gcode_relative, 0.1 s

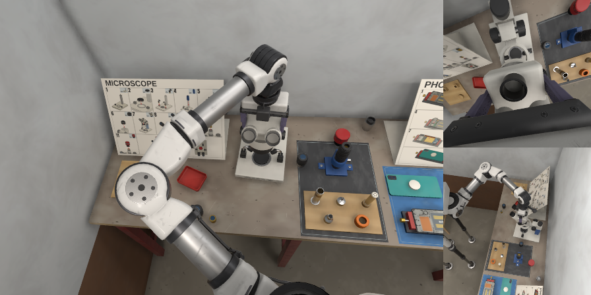R 721 -66 271, 0 1 -100, -35 -94 0, 94. Base. Camera 268 73 924, 53 -2 -85, -17 -98 -8

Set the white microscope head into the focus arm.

G91 G1 X9.4 Y-4.1 Z-2.7 A-0.2 B-0.1 C0.0 S83.9
